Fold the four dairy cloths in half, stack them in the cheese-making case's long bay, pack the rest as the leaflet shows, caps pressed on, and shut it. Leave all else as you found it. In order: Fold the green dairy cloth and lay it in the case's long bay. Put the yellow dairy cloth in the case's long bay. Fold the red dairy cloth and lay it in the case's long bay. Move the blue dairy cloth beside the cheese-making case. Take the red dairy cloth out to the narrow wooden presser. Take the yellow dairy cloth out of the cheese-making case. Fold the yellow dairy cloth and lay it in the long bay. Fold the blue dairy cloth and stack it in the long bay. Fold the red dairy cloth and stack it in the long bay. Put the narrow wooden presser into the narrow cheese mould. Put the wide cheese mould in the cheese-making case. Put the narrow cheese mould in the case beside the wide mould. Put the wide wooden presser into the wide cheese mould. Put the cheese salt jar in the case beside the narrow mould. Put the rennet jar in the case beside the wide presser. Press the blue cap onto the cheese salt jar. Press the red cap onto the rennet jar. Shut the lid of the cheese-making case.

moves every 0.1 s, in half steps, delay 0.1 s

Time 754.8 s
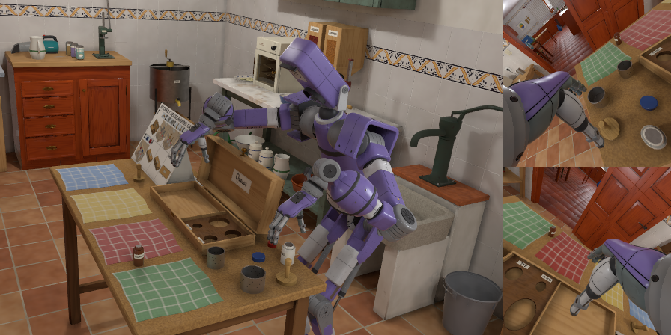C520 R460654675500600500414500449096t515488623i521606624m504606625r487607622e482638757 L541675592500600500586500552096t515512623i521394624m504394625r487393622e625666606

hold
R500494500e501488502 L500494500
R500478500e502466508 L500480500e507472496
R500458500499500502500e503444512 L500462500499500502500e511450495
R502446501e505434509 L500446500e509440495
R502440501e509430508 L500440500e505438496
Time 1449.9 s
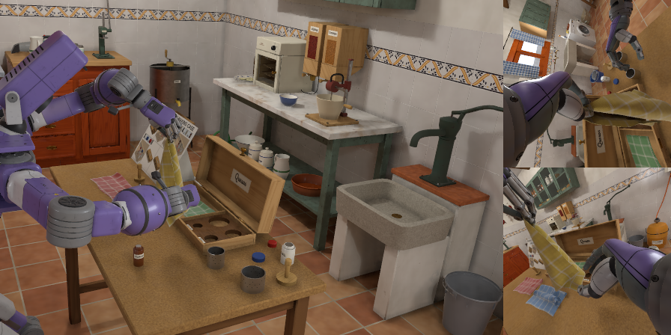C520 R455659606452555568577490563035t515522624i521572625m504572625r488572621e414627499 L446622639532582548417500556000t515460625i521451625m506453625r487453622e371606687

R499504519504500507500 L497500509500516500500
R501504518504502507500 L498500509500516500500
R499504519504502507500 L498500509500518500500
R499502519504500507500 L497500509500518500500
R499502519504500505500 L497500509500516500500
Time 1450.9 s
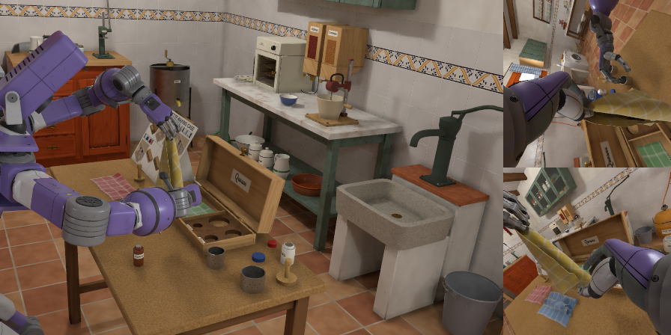C520 R455660616446543572578495562035t515522624i521572625m504572625r488572621e420630506 L445622644546581536438501578000t515460625i521451625m506453625r487453622e365613695

R500504521504502507500e507516510 L498502509500516500500
R500502521504500507500 L498500509500518500500
R499504519504500507500 L499500511498516501500
R499500517504500505500 L498500509500514500500
R498504515504500505500 L498500507501512502500
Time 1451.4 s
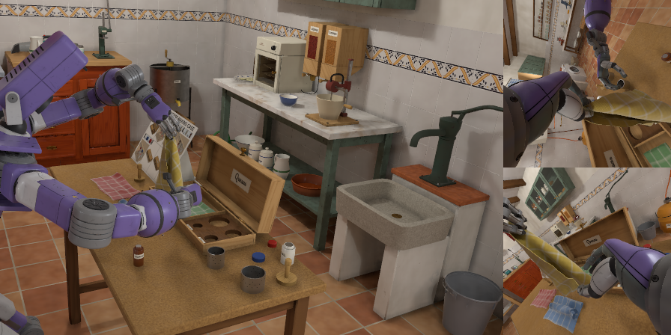C520 R454660622444537574579498561035t515522624i521572625m504572625r488572621e423633509 L445622646550582528450501587000t515460625i521452625m506453625r487453622e363616698

R499502511e502516506 L497500505501510502500
R500502506502500501500 L499500502500506500500
R501502504501500502500 L501500502500504500500
R501500502 L500500500
hold
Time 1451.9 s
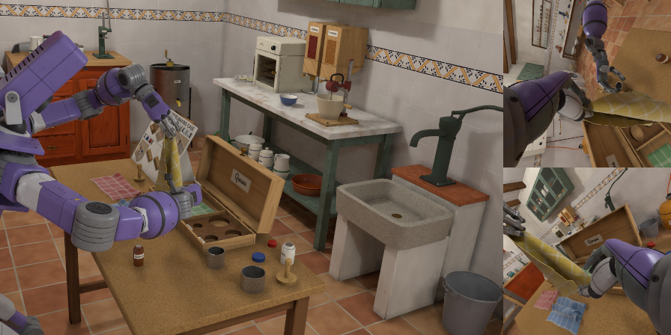C520 R454661624443534574579499561035t515522624i521572625m504572625r488572621e423636511 L445622647552582525456500590000t515460625i521452625m506453625r487453622e362617698

hold
L500500500
hold
hold
hold
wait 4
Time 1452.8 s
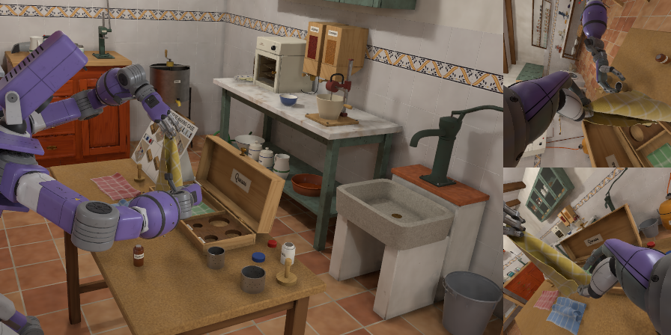C520 R454661624443534574579499561035t515522624i521572625m504572625r488572621e424636511 L445622647552582525456500590000t515460625i521452625m506453625r487453622e362617698

hold
hold
hold
hold
R497502503501500502500t500502500i500498500m500498500r500498500
R492504507499500504500t500503500i500499500m500499500r500497500
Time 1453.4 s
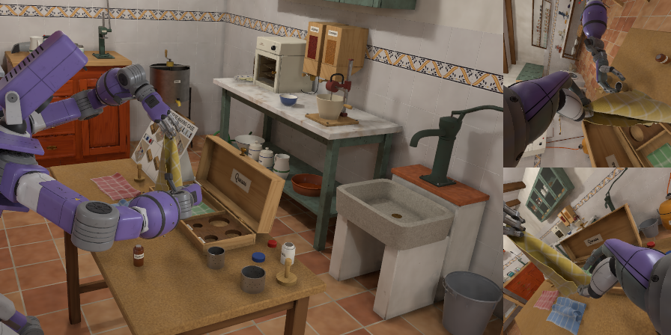C520 R454661624443534574579499561035t515522624i521572625m504572625r488572621e424636511 L445622647552582525456500590000t515460625i521452625m506453625r487453622e362617698

R485506513498498507500t501513498i500494499m500497500r500497500e504506507
R482506518498496509500t500503500i500497500m500497500e505512509
R481508520499496511500t501510498i500494499m500497499e505514511
R479508521499496511500t499496501i500501501m500499500e505514511
R477510521498498507500e503516510
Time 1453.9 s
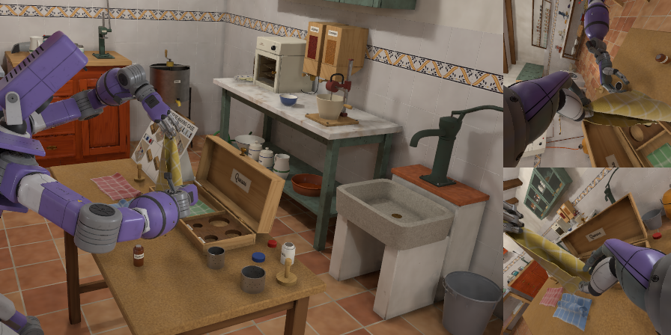C520 R450662628438530573577506563021t516531623i521566625m504568624r488569621e425638513 L445622647552582525456500590000t515460625i521452625m506453625r487453622e362617698

R478508523t499494501i500502501e503516510
R480508523
R482510522
R483508520
R484508517
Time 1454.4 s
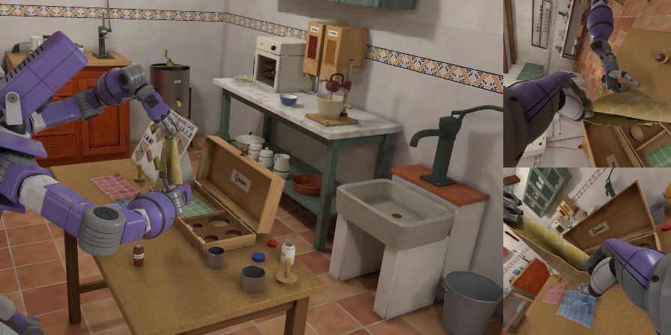C520 R445665634437530572577508564027t515526624i521568626m504568625r488569621e426641516 L445622647552582525456500590000t515460625i521452625m506453625r487453622e362617698

R488506514
R492504509
hold
hold
R500500500
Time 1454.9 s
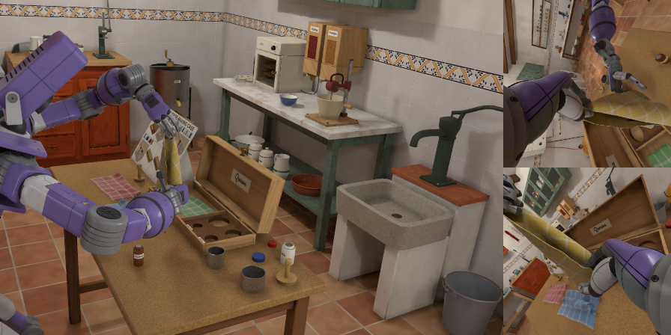C520 R442666636437530572577508564027t515526624i521568626m504568625r488569621e427641517 L445622647552582525456500590000t515460625i521452625m506453625r487453622e362617698

hold
hold
hold
hold
hold
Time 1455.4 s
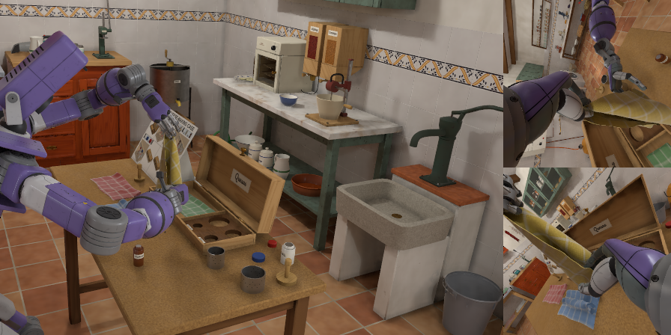C520 R442666636437530572577508564027t515526624i521568626m504568625r488569621e427641517 L445622647552582525456500590000t515460625i521452625m506453625r487453622e362617698

hold
hold
hold
hold
hold
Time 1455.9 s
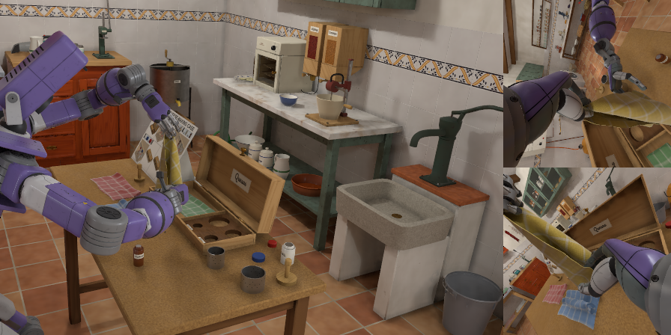C520 R442666636437530572577508564027t515526624i521568626m504568625r488569621e427641517 L445622647552582525456500590000t515460625i521452625m506453625r487453622e362617698

hold
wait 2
Rt500505500i500494500m500496500r500495500
hold
Ri500494499m500496500r500495500
Rt500504500i500494499m500496500r500495500
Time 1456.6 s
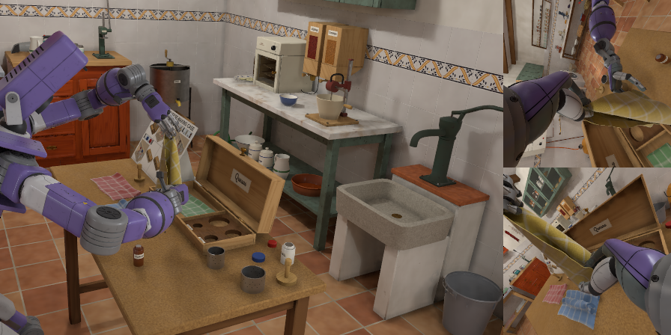C520 R442666636437530572577508563019t515530624i521563626m504565625r488564621e427641517 L445622647552582525456500590000t515460625i521452625m506453625r487453622e362617698

Ri500495500m500496500r500495500
Rt500503500m500496500r500495500
Rt500504500i500496500m500496500r500495500
Ri500495500m500496500r500495500
Rt500504500i500495500m500496500r500495500
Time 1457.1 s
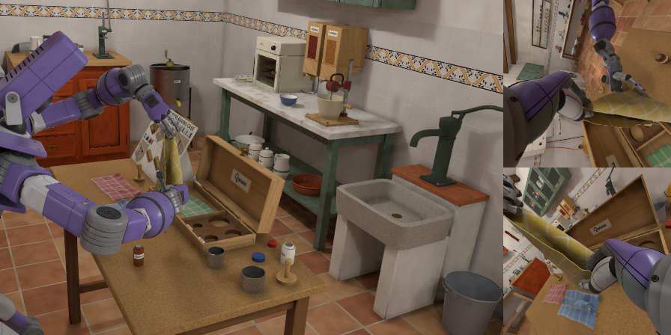C520 R442666636437530572577508563008t515534624i521556625m504559625r488557622e427641517 L445622647552582525456500590000t515460625i521452625m506453625r487453622e362617698

Rt500504500i500495500m500495500r500495500
Rt500504500i500495499m500495500r500495500
Rt500504500i500495499m500495500r500495500
Rt500505500i500495499m500495500r500495500
Rt500506500m500495500
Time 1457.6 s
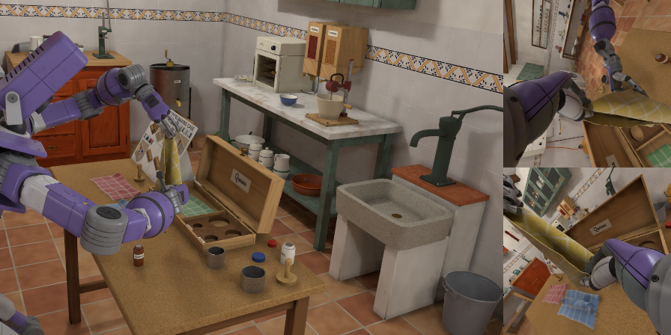C520 R442666636437530572577508563000t515538625i521551626m504552625r487550622e427641517 L445622647552582525456500590000t515460625i521452625m506453625r487453622e362617698

Rt500507500m500495500
Rt501509497i499495498m500497499
Rt502523491i498487494m501493496
Rt504534484i497480491m501490494
Rt505538481i497480490m501489494
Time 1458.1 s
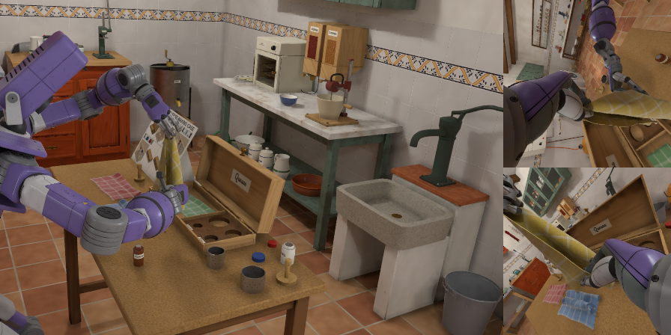C520 R442666636437530572577508563000t514538626i522548625m504549626r487547622e427641517 L445622647552582525456500590000t515460625i521452625m506453625r487453622e362617698

hold
hold
hold
hold
hold
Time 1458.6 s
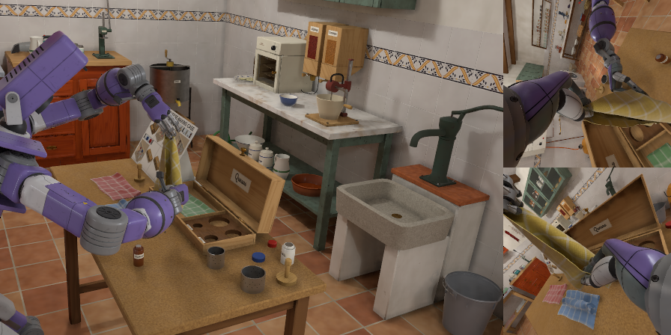C520 R442666636437530572577508564000t514541625i521549625m502546625r487547622e427641517 L445622647552582525456500590000t515460625i521452625m506453625r487453622e362617698

hold
hold
hold
hold
hold
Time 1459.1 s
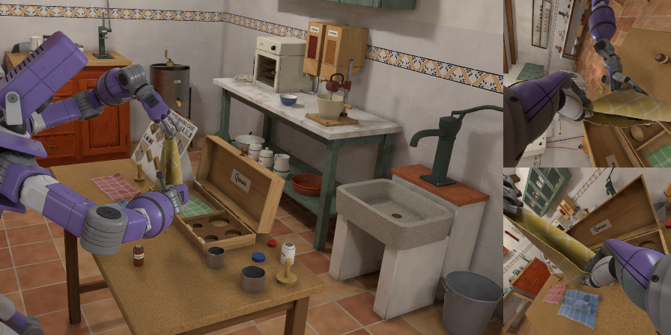C520 R442666636437530572577508564000t514541625i521549625m502546625r487547622e427641517 L445622647552582525456500590000t515460625i521452625m506453625r487453622e362617698

hold
hold
hold
hold
hold
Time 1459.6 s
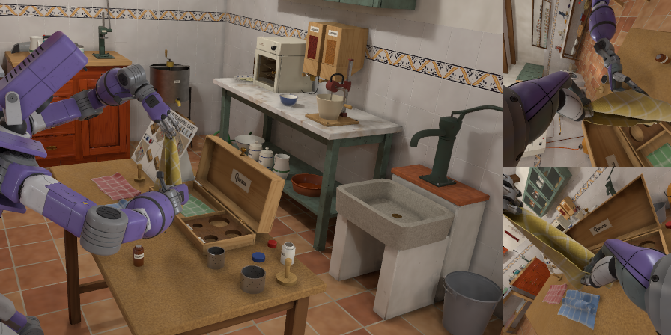C520 R442666636437530572577508564000t514541625i521549625m502546625r487547622e427641517 L445622647552582525456500590000t515460625i521452625m506453625r487453622e362617698

hold
hold
hold
hold
hold
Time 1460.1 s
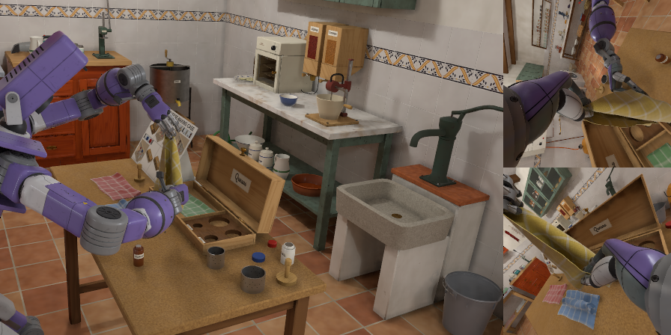C520 R442666636437530572577508564000t514541625i521549625m502546625r487547622e427641517 L445622647552582525456500590000t515460625i521452625m506453625r487453622e362617698

hold
hold
hold
hold
hold
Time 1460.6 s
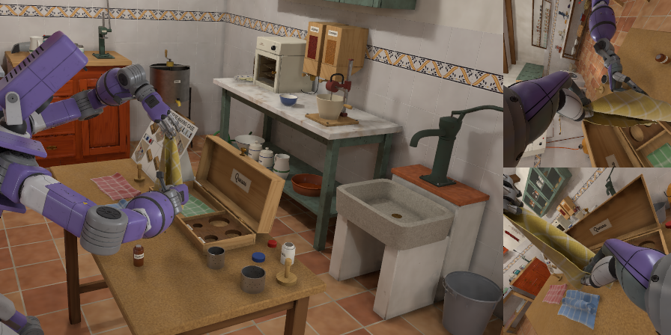C520 R442666636437530572577508564000t514541625i521549625m502546625r487547622e427641517 L445622647552582525456500590000t515460625i521452625m506453625r487453622e362617698

hold
hold
hold
hold
R500496500498500499500 L499500502498496501500
R502492499494500495500 L495500506496492501500
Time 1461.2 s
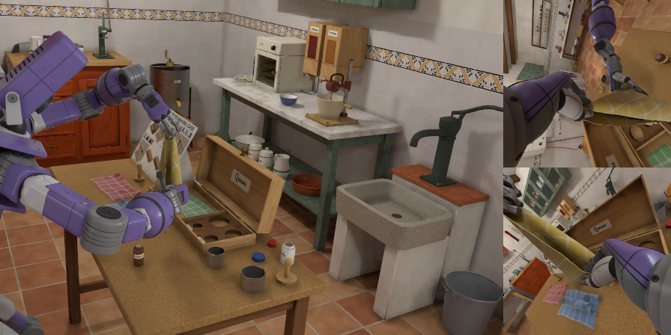C520 R442666636437530572577508564000t514541625i521549625m502546625r487547622e427641517 L445622647552582525456500590000t515460625i521452625m506453625r487453622e362617698

R502488499494502493500 L493500511494486502500
R502484499491502492500 L491500513492482502500
R502482499489500491500 L491500513492482502500e484492511
R504480499487500491500 L492498515492480502500e488488508
R503480497487502491500 L492498515492478502500
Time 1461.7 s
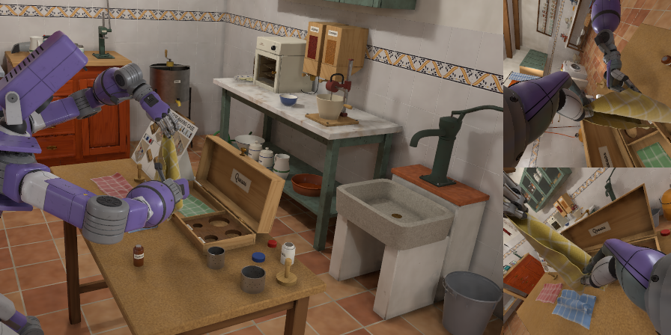C520 R443662636440540570578507562000t514541625i521549625m502546625r487547622e428634517 L443622650546584527444505582000t515460625i521451625m506453625r487453622e360616700

R503482497486502489500 L490500515490480503500
R502482499486500489500 L490498515490480503500
R502482499487500491500e501458504 L492500515492478502500
R504480499489502491500 L492500515492478502500
R504480499489502491500 L489500514492480502500
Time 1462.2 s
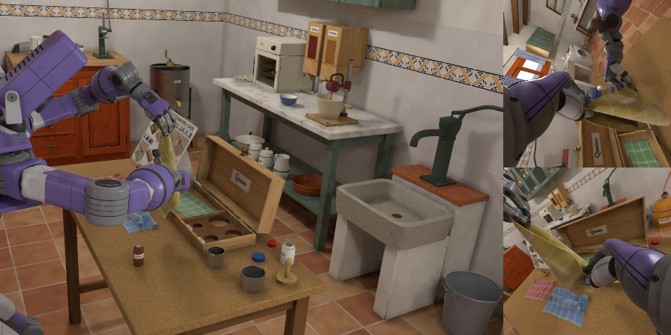C520 R444658635445552565579508560000t515541625i522549625m503546624r487547622e428624518 L440622654539587529428509569000t515460625i521451625m506453625r487453622e357615702

R502484499487500491500 L490502515490480503500
R502480499486500489500 L492498515490480503500
R502482499486502489500 L492498515490478503500
R502480499489502491500 L490498515492478502500
R502482499489500491500 L490500515492480502500
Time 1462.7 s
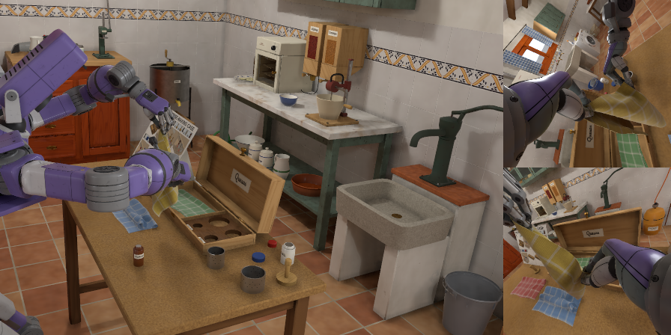C520 R445653635451564559581508558000t515541625i522549625m503546624r487547622e429616519 L438622658531591528416513553000t515459625i521451625m506453625r487453622e355614703

R504480499486500489500 L491500517492478502500
R504482499487502491500e499472511 L492500517493478504500
R502480499487502491500t505534483e497468511 L492498515491480505500
R502482499487502491500 L491500513490480503500
R502480499488500489500 L490498515492478502500
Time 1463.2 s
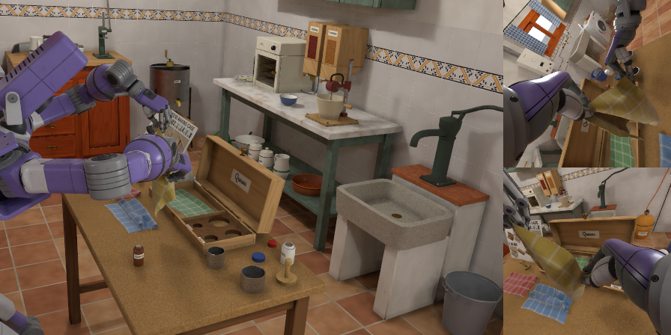C520 R446649634457574552582508557000t515542625i522549625m503546624r487547622e428609522 L435622662523594526407513535000t515459625i521451625m506453626r487453622e354614704

R502482501488500489500 L490502515492478502500
R502486501487500491500 L491506513490480503500
R502488501486502489500 L493510512490480503500e491496505
R502488501486502489500 L493512512492480502500
R501488502486502488500 L493512512492478502500
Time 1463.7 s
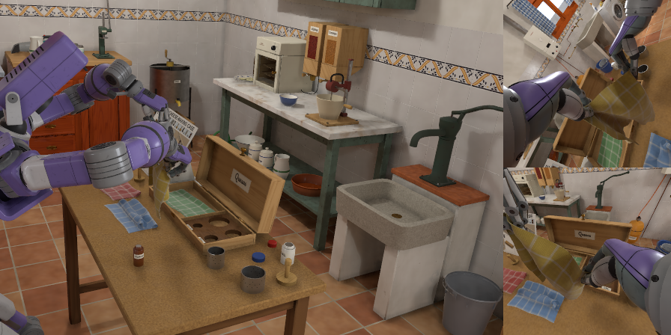C520 R447645634466583543583506555000t515542625i522550625m503546624r487547622e428603525 L432623666516596522402513515000t515459625i521451625m506453626r487453622e352614705

R502492501484502488500 L493516511490478503500
R503492503484500488500 L495516510490480503500
R503490503484502488500e501484518 L495516510492480502500
R501490502486502488500e504492520 L495516510492478502500
R501492502486502489500e502488520 L493516511492478502500
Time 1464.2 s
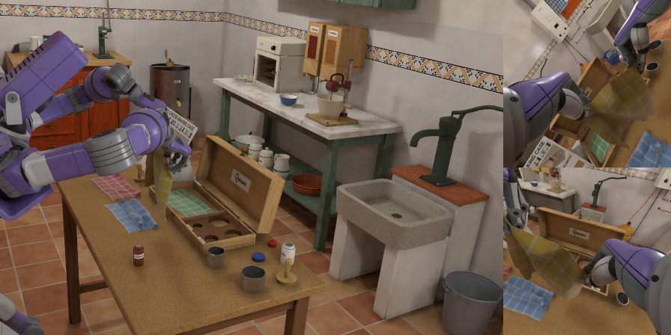C520 R448643634476592531585505553000t515542625i522550626m503546624r487547622e428598530 L430627669511598517401512495000t515459625i521451625m506453626r487453622e351615706

R501492504485500490500e503488524 L493516512490478503500
R501490504484500488500e503490524 L493516512490480503500
R501492504484502488500e503490524 L495518512491480505500
R502492501486502488500e502492522 L495516510493480504500
R502492501486502488500e499484523 L495516510492478502500
